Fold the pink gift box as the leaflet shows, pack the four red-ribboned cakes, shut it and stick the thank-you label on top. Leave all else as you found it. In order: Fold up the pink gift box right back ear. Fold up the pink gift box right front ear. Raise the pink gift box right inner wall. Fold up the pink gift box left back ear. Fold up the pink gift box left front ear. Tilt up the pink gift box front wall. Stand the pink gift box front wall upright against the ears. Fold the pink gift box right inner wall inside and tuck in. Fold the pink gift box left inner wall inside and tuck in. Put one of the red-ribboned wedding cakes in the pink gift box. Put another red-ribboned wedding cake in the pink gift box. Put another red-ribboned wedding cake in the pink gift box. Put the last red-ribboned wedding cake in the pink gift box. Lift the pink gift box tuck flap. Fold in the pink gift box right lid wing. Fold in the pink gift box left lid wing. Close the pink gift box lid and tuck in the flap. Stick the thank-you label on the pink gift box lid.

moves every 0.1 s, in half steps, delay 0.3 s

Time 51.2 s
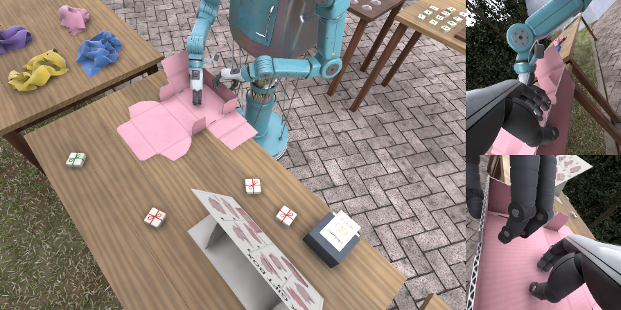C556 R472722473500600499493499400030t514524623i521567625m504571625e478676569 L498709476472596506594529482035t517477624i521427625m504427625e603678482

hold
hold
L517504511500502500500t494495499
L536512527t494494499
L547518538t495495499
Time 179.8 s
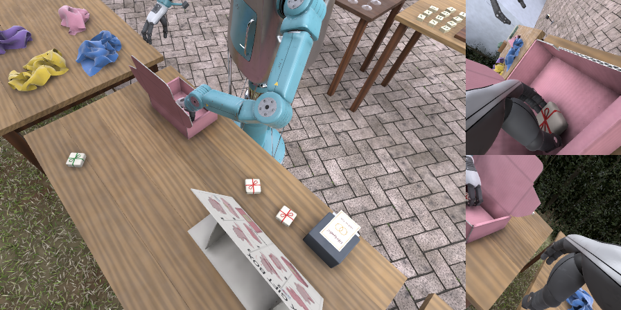C556 R424686529490599489434486427073t515503624i521590626m504591625e468622618 L460721441490599490571500429053t514489625i521421626m504421625e536649389

hold
hold
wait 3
Le515520511
Le526538522
Le530544529
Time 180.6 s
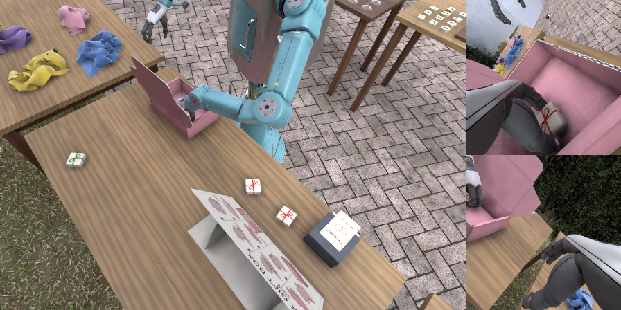C556 R424686529490599489434486427073t515503624i521590626m504591625e468622618 L460720441490599490571500429065t515493625i521414626m504413625e536649389

Le529544532
Le527544537
Le527544541
Le524542546
Le523542549
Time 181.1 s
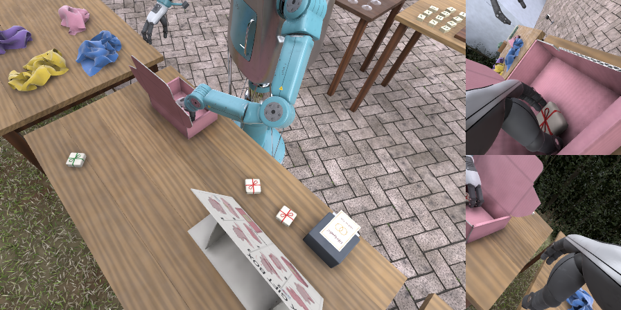C556 R424686529490599489434486427073t515503624i521590626m504591625e468622618 L460720441491599490571500429065t515493625i521413626m504413625e541657394

Le519538550
Le512526536
hold
hold
L500492500
